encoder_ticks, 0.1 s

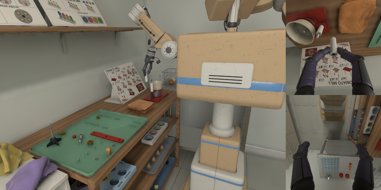R joints 141 -10 -100 90 -68 49 106, 283 15 329, 0 0 -100, 0 100 0, 126, tips 0 -74 146, 0 74 147. L joints -3 134 -13 126 -60 10 121, 252 560 231, 4 31 -95, -99 13 0, 13, tips 0 16 146, 0 -14 146. Torso joints 545. Base. Camera -912 -42 518, 83 46 -33, 47 -88 -5
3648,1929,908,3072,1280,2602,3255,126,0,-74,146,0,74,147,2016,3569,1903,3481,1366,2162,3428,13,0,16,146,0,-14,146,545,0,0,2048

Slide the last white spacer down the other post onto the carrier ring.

3647,1928,907,3072,1280,2602,3254,126,0,-74,146,0,74,147,1988,3564,1964,3431,1338,2190,3376,0,0,1,139,0,8,136,545,0,0,2048
